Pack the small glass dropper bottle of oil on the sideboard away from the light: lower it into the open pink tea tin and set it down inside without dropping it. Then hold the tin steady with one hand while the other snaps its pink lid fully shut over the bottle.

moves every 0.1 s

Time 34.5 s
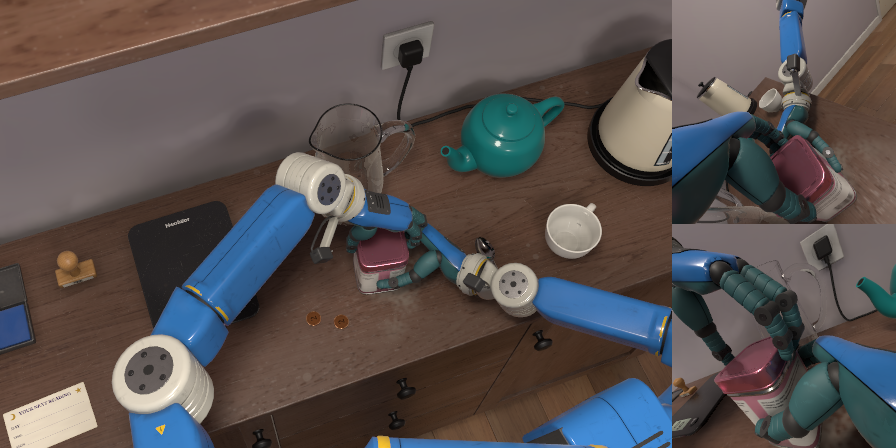C564 R518810388407534486485500599068t515505624i521589625m504589626e634769331 L519795388501600500401501484076t514502625i523412625m507412625e449746319

Lt502463498i499517499
L499509499
L499506499
L499502499
L499498498
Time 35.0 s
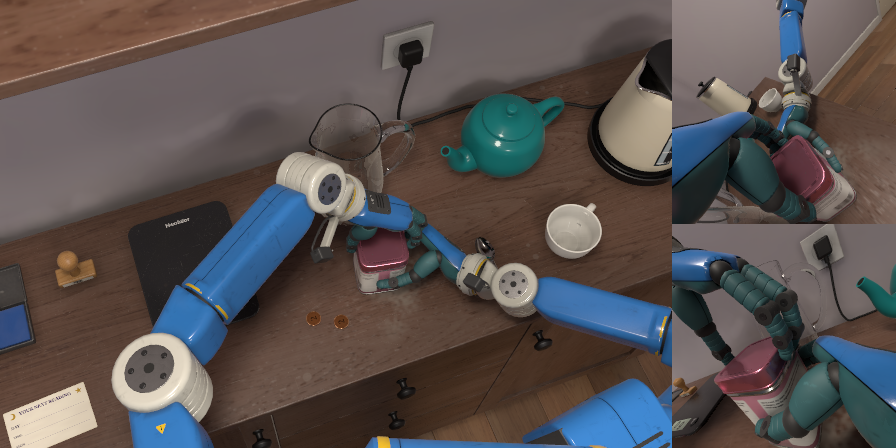C564 R518810388407534486485500599068t515505624i521589625m504589626e634769331 L519795388501600500401501483075t514502625i524412625m507412625e449745320

L499495498
hold
hold
hold
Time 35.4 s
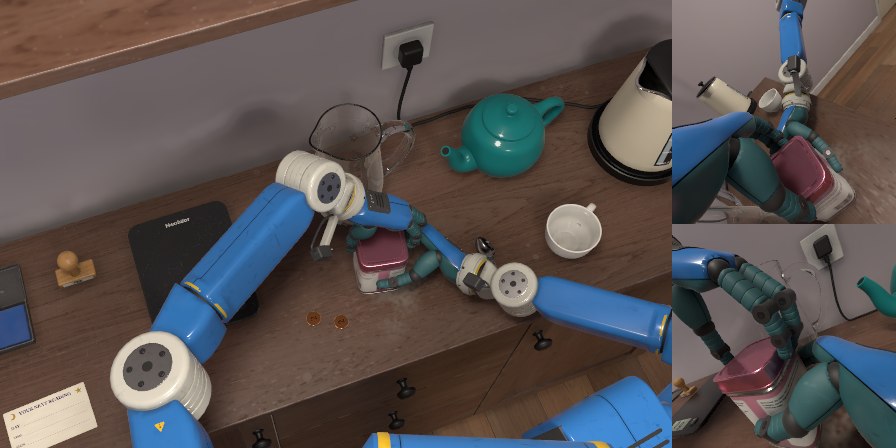C564 R518810388407534486485500599069t516505624i521588625m504589625e634769331 L519794388501600500401501484075t514502625i524412625m507411625e449745319

L500497498
Rt501513500i499492500m500495499 L500499498t501473500i499513500m500513498
Rt500504500i500497500m500498500 Lt500491501i500504500m500504500
Rt500499500i500501500m500501500 Lt500501500i500499500m500499500
Rt500497500i500503500m500503500 Lt500503500i500497500m500497500
Rt500496500i500505500m500505500 Lt500504500i500495500m500495500
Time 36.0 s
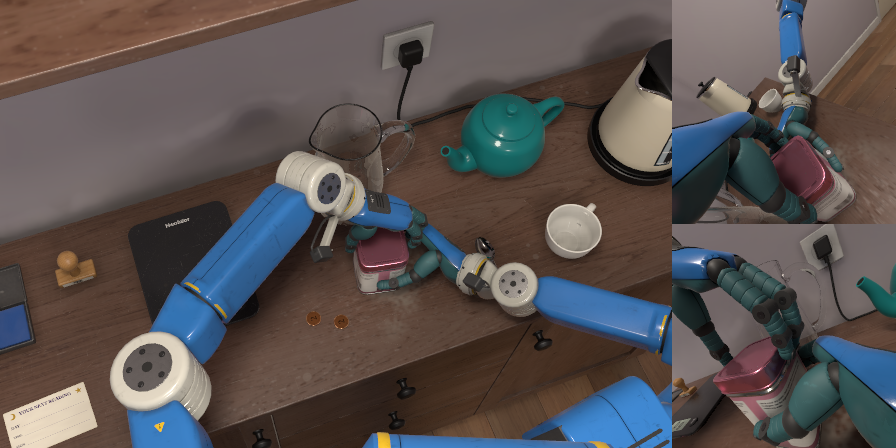C564 R518810388407534486485500599073t516502624i521590625m504590625e634769331 L519795388501600500401501484080t514505624i524409625m507409625e449745319

Rt500491500i500510500m500510500 Lt501506499i500488500m500488500
Rt500493500i500507500m500507500 Lt501504499i500491500m500491500
Rt500496500 Lt501499501i500496500
R500498499t500495500i500504500m500505500 L500498499t500501500i500497500m500496500
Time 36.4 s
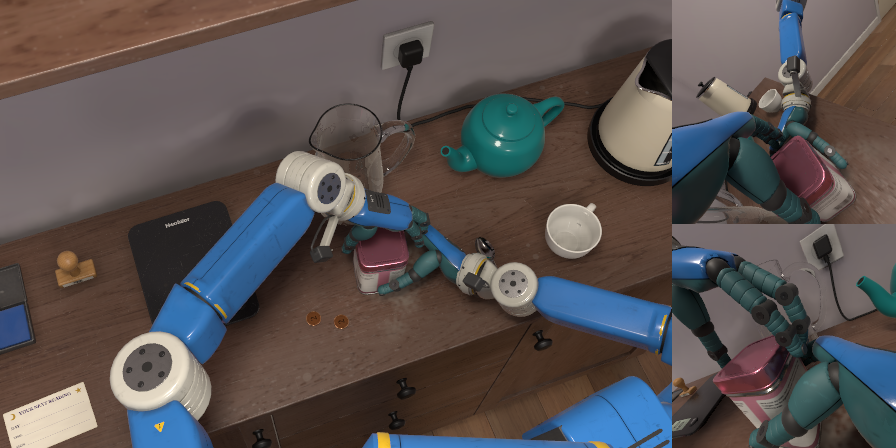C564 R518811388407534486485500599089t515494624i521599625m504598625e634769331 L519795388501600500401501484095t515509624i524399625m507399626e449745319

R504497499t500493499i500507499m500508500 L500493499
R509495500 L500485499
R517492501 L499471498
R524489502 L499459498
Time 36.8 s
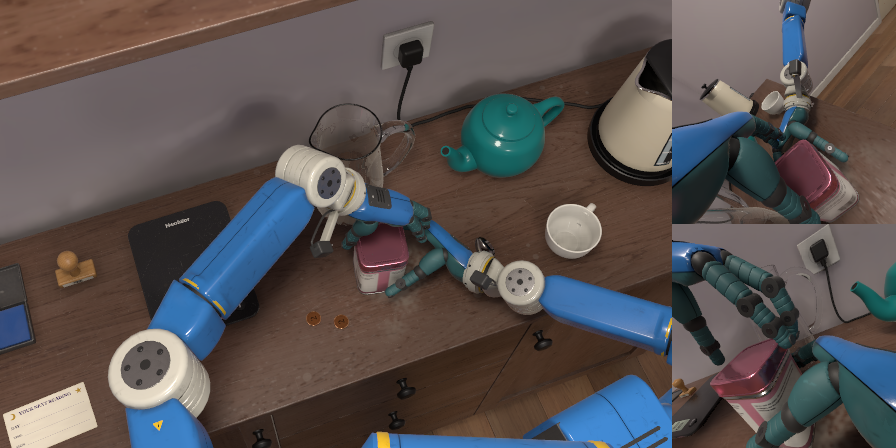C564 R521810389407534486485500599096t515488623i521605624m504606626e636768329 L519791388501600500401501484096t515510624i524396625m507396626e448743320

R530485503 L499449498e499473503
R533481504 L500447498e501471503
R535476505 L500456498e502477502
R534474505 L500469498e503483502
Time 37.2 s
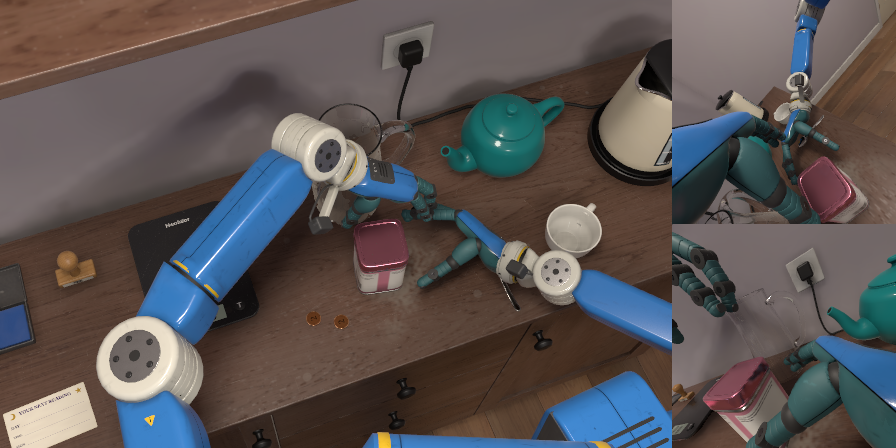C564 R535803391407534486485500599096t515487623i521605624m504606625e642766320 L519771388501600500401501484096t515510624i524396625m507396626e448732321

R526478503 L500484499
R517484502 L499493499
R508492501
R502496500
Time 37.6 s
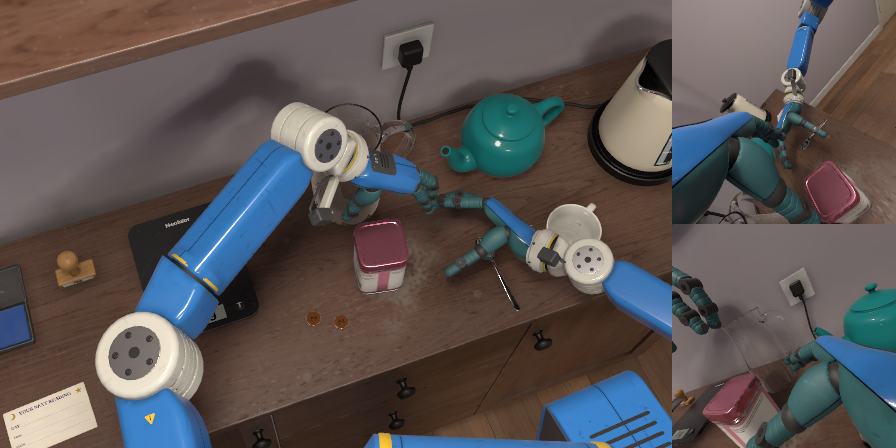C564 R543796392407534486485500599096t515487623i521605624m504606625e646762316 L519767388501600500401501484096t515510624i524396625m507396626e448730321

hold
hold
hold
hold
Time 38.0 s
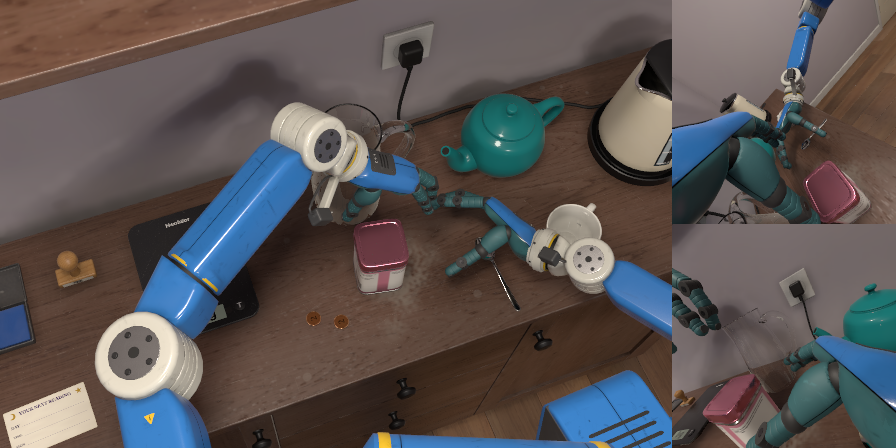C564 R543796392407534486485500599096t515487623i521605624m504606625e646762315 L519767388501600500401501484096t515510624i524396625m507396626e448730321

hold
hold
hold
hold
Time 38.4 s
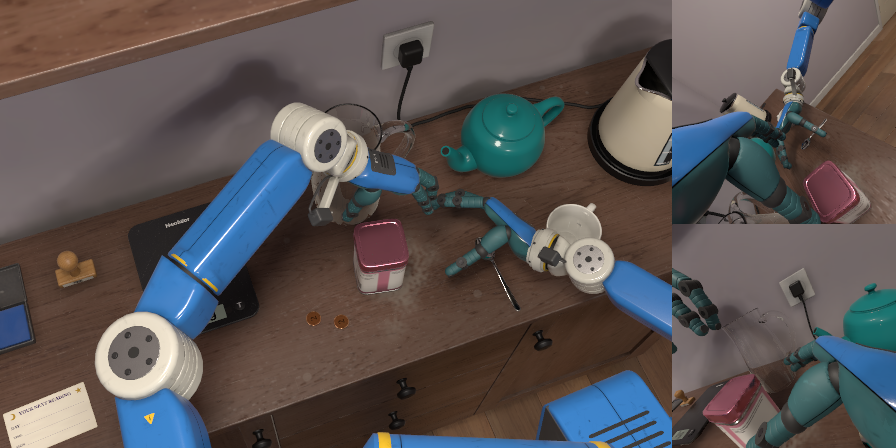C564 R543796392407534486485500599096t515487623i521605624m504606625e646762315 L519767388501600500401501484096t515510624i524396625m507396626e448730321

done
